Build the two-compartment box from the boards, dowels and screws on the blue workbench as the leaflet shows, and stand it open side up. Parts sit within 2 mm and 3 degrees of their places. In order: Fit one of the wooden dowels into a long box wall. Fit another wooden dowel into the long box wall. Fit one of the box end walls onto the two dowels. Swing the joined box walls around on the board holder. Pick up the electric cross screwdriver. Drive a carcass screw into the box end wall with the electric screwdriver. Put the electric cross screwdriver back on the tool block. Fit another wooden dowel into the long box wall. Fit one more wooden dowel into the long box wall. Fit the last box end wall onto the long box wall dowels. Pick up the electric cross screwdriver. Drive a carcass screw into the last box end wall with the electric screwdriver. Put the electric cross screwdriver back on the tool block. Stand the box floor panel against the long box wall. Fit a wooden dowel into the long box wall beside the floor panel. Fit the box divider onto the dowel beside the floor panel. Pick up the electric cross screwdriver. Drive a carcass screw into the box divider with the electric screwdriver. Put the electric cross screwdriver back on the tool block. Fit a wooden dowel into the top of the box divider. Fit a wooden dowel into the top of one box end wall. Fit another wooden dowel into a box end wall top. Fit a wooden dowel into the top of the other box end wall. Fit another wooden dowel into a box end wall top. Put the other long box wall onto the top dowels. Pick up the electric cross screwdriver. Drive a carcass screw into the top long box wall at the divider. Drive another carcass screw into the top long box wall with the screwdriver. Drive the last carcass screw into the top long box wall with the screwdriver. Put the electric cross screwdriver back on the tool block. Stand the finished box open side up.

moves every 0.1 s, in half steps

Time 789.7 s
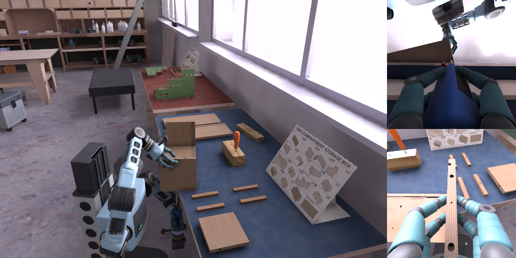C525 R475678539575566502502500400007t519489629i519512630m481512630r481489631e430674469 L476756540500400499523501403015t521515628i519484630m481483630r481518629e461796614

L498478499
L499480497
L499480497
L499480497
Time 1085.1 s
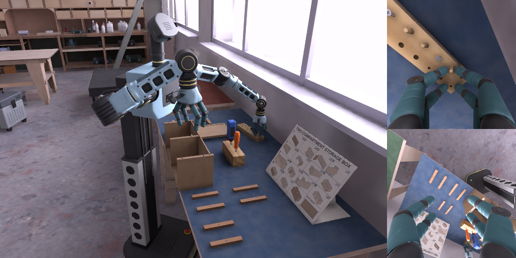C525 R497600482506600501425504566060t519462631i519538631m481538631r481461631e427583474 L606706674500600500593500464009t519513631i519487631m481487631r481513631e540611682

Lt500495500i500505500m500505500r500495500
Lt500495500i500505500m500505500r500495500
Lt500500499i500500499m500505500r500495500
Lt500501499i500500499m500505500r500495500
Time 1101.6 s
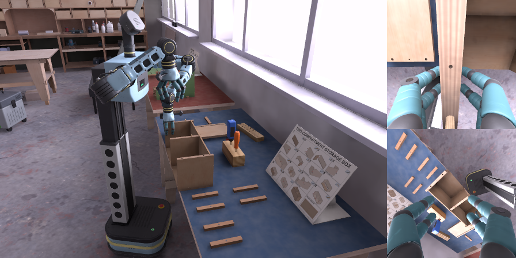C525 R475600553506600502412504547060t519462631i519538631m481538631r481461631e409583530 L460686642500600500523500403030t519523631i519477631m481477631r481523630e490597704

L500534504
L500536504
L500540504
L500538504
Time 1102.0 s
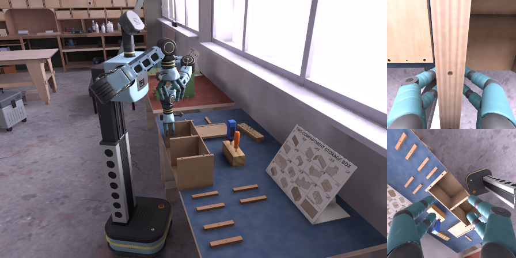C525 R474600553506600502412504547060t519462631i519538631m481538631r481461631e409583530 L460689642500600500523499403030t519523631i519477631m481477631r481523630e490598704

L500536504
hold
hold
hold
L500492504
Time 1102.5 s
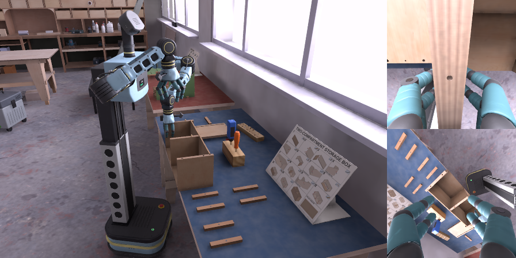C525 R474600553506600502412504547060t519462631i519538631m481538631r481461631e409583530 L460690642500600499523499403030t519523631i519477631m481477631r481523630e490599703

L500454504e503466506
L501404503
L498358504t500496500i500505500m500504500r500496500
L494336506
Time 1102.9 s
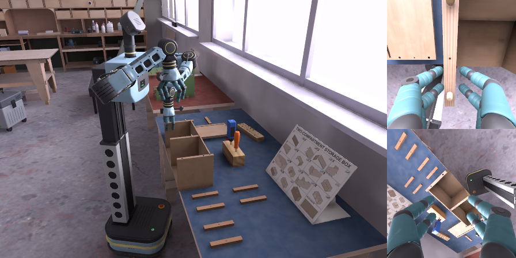C525 R475600553506600502412504547060t519462631i519538631m481538631r481461631e409583530 L461675642500600500523500403026t519521631i519479631m481479631r481521630e490591706

L500338513502500501500i500505500m500504500
L526378548508500507500t500496500i500504500m500504500r500496500
L556428590513498514500t500497499i500507498m500507498r500494499
L577484622515492519500t500482492i500528486m500528486r500472487
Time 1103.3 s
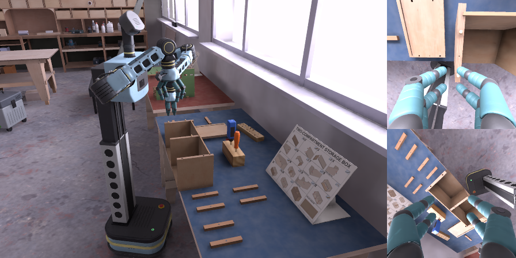C525 R474600553506600503412504547060t519462631i519538631m481538631r481461631e409583530 L466656650496600503524504403014t519516630i519486630m481485630r481515630e490581717

L582522638513484523500t500493498i500512496m500512496r500489496
L575552643509478525500t500482491i500527484m500526484r500474484
L560568644506470526500t500507504i500488506m500490505r500510505e460538628
L548578647502464522500t500508504i500486506m500488505r500511505
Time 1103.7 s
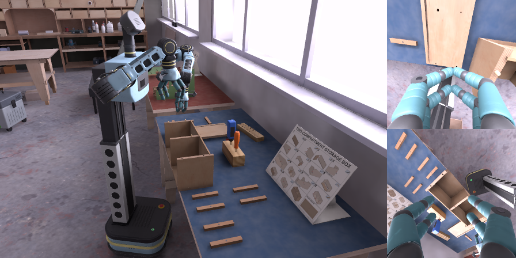C525 R475600553506600502412504547060t519462631i519538631m481538631r481461631e409583530 L478664673481598506535512407000t519511629i519494628m481492628r481508628e486586740

L540582647499456518500
L545582647496448511500
L551576649494442506500i500497500
L569564645496438495500i500499500m500499500r500501500
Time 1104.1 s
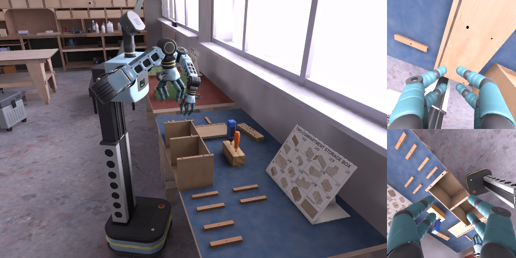C525 R475600553506600503412504547060t519462631i519538631m481538631r481461631e409583530 L486677696474596496559513421016t519516631i519484631m481483631r481516631e474592760

L584552639500438488500
L599540631502442483500m500501500e446508546
L608532627505448482500r500499500e464500528
L615526624508454481500
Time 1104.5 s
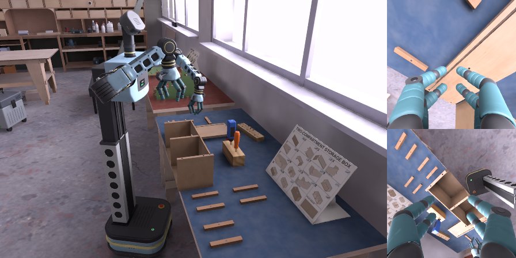C525 R475599554506600502412504547060t519462631i519538631m481538631r481461631e409583530 L502684717484598490582508444017t519516631i519484631m481484631r481516631e463595770

L616524622510456482500
L615526624511460483500
L611528627511462483500
L602532631512464486500
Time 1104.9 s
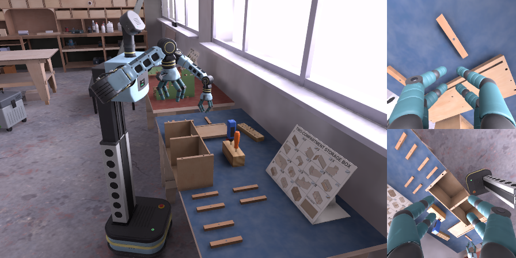C525 R475600553506600502412504547060t519462631i519538631m481538631r481461631e409583530 L521689737493599492593503464017t519516631i519484631m481484631r481516631e463596769

L593534630512466486500
L576536623512470491500
L558536611511474492500
L541532588510478494500
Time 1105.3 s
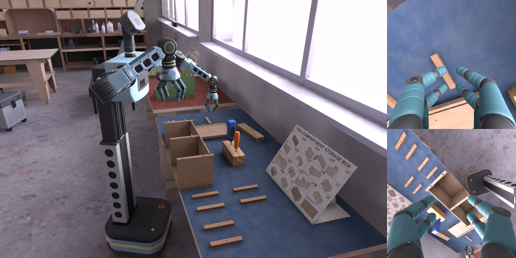C525 R475600554506600502412504547060t519462631i519538631m481538631r481461631e409583530 L534695756498600497598501480017t519516631i519484631m481484631r481516631e468600765

L525524566507484495500
L513514539505490496500
hold
hold
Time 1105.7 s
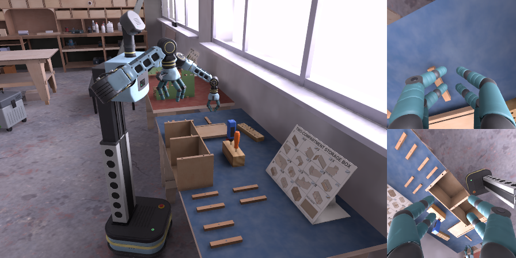C525 R475600554506600502412504547060t519462631i519538631m481538631r481461631e409583530 L536698763500600499599500486017t519516631i519484631m481484631r481516631e470603763

hold
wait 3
L499498497
hold
hold
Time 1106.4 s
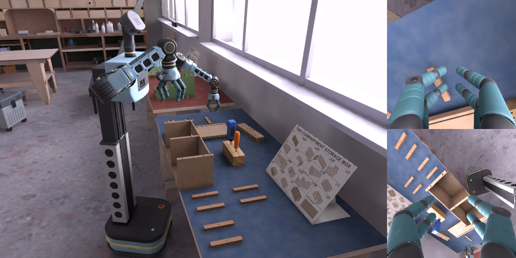C525 R475600554506600502412504547060t519462631i519538631m481538631r481461631e409583530 L537698763500600500599500486017t519516631i519484631m481484631r481516631e470603763

hold
hold
B505497497
B514492491
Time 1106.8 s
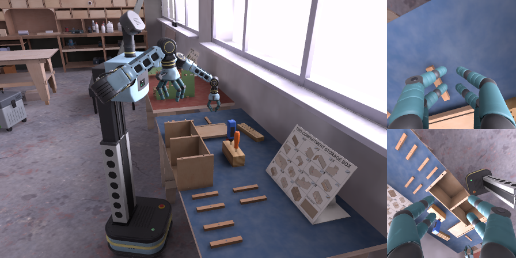C525 R475599553506600502412504548060t519462631i519538631m481538631r481461631e409583529 L537698762500600499599500486017t519516631i519484631m481484631r481516631e471603762

B525486485
B534480479
B542475475
B547472471
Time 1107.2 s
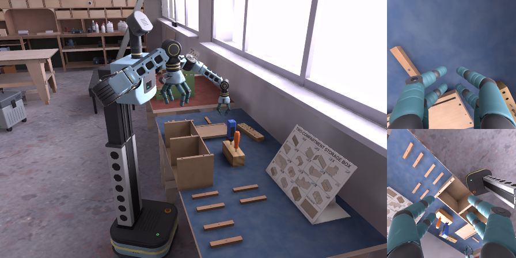C525 R482600537506600502416504553060t519462631i519538631m481538631r481461631e414583519 L558698741500600499598500479017t519516631i519484631m481484631r481516631e489604748

B551470469
B552469468
B551470468
B548472470
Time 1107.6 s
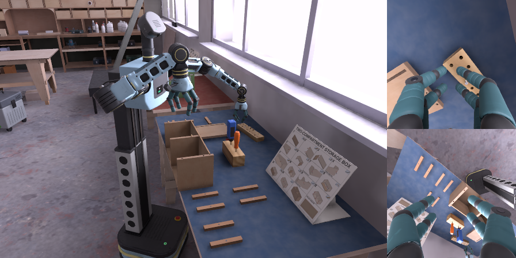C525 R489600516506600501420504560060t519462631i519538631m481538631r481461631e420583502 L581698714500600500596500471017t519516631i519484631m481484631r481516631e515603723

B543475473
B536479478
B527484484
B517490490
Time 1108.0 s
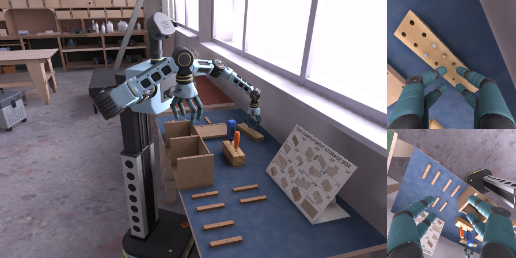C525 R493600497506600501425504566060t519462631i519538631m481538631r481461631e423583490 L599698688500600500594500465017t519516631i519484631m481484631r481516631e533603704

hold
hold
hold
hold
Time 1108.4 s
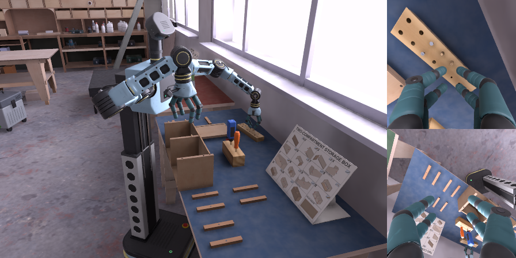C525 R492599498507600501425505566060t519462631i519538631m481538631r481461631e423583489 L599697688500600499593500464017t519516631i519484631m481484631r481516631e535603702

hold
hold
hold
hold
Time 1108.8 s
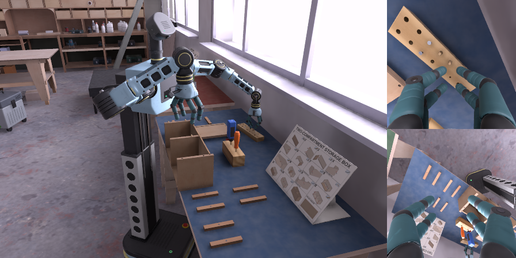C525 R493600497506600501425504566060t519462631i519538631m481538631r481461631e424583489 L600698687500600500593500464017t519516631i519484631m481484631r481516631e535603702

hold
hold
hold
hold
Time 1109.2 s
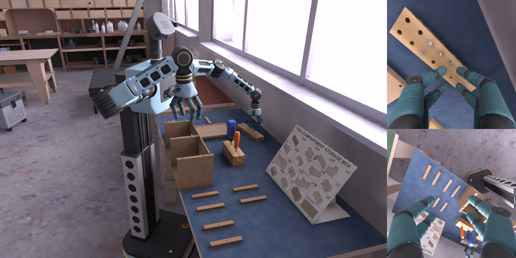C525 R493599497506600501425504566060t519462631i519538631m481538631r481461631e424583489 L600698687500600500593500464017t519516631i519484631m481484631r481516631e535603702

hold
hold
hold
hold
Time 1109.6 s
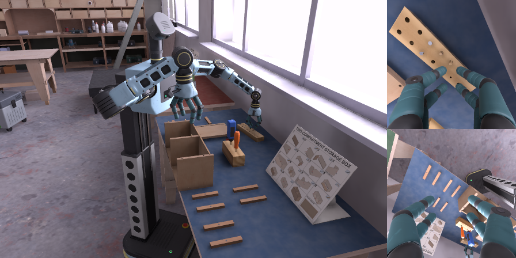C525 R493600497506600501425504566060t519462631i519538631m481538631r481461631e424583489 L600698687500600500593500464017t519516631i519484631m481484631r481516631e535603702

hold
L496514503
L496528503
L495534504
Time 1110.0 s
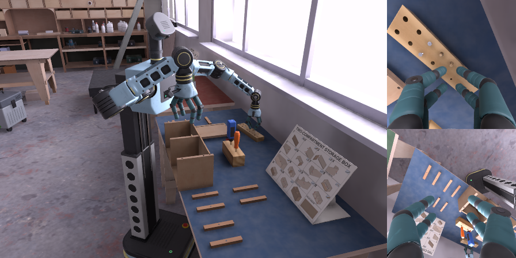C525 R493600497506600501425504566060t519462631i519538631m481538631r481461631e424583489 L599700687500600500593500464017t519516631i519484631m481484631r481516631e535605701

L498530504
L496526503501500498500
L497522501
L497516501
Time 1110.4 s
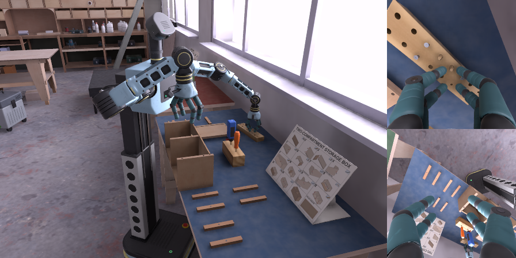C525 R493600497506600501425504566060t519462631i519538631m481538631r481461631e424583489 L599705688500600500593500464017t519516631i519484631m481484631r481516631e536607699

hold
hold
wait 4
L497498501t500495500i500505500m500505500r500495500
hold
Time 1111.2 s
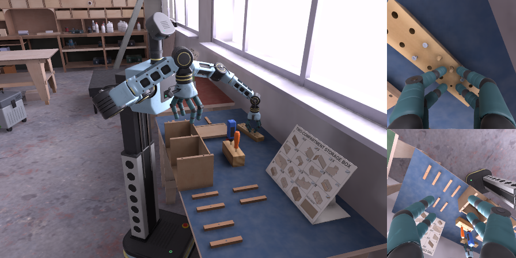C525 R493600497506600501425504566060t519462631i519538631m481538631r481461631e424583489 L599706688500600500593500464016t519516631i519484631m481484631r481516631e536608699

Lt500495500i500505500m500505500r500495500
Lt500495500i500505500m500505500r500495500
Lt500495500i500505500m500505500r500495500
Lt500499500i500501500m500505500r500495500
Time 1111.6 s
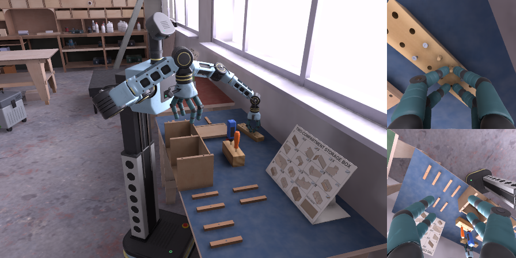C525 R493600497506600501425504566060t519462631i519538631m481538631r481461631e424583489 L599706688500600500593500464005t519510632i519489632m481491631r481509631e536608699

Lt500498499i500503498m500501499r500498499
Lt500495497i500509496m500505497r500494497
hold
Lt500495498m500505498
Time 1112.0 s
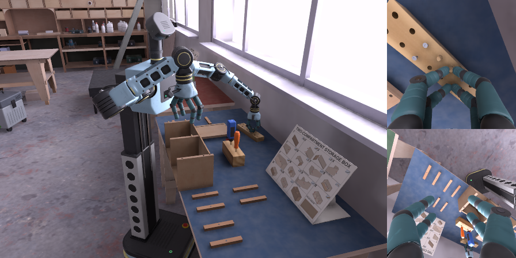C525 R493600497506600501425504566060t519462631i519538631m481538631r481461631e424583489 L599706688500600500593500464004t519509631i519489631m481493630r481506631e536608699

hold
hold
L497486501
L497472501
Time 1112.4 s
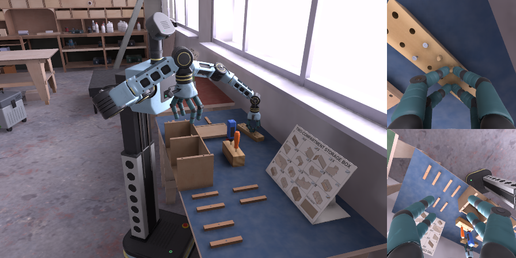C525 R493600497506600501425504566060t519462631i519538631m481538631r481461631e424583489 L599705688500600500593500464004t519509631i519489631m481493630r481506630e536608699

L497458501
L496446498499500502500
L492432482496506507500
L483418461491514513500
